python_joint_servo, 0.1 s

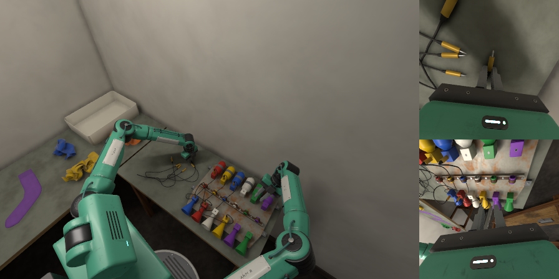R joints 106 21 -124 60 -37 94 15, 660 -169 195, -48 21 -85, 14 -94 -32, 22. L joints 94 44 -122 81 98 -61 -54, 657 350 -2, 0 0 -100, 100 4 0, 10. Torso joints 629. Base. Camera 154 -285 1145, 48 44 -76, 69 -73 1
right.servo_j([1.844, 0.374, -2.163, 1.051, -0.646, 1.635, 0.260])
right.gripper.move(0.022)
left.servo_j([1.639, 0.764, -2.138, 1.407, 1.715, -1.061, -0.941])
left.gripper.move(0.010)
torso.move(0.629)
base.move(0.000, 0.000, 0.000)

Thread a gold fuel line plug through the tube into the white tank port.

right.servo_j([1.848, 0.376, -2.163, 1.055, -0.646, 1.635, 0.262])
left.servo_j([1.709, 0.801, -2.140, 1.466, 1.719, -1.104, -0.936])
left.gripper.move(0.000)
torso.move(0.628)
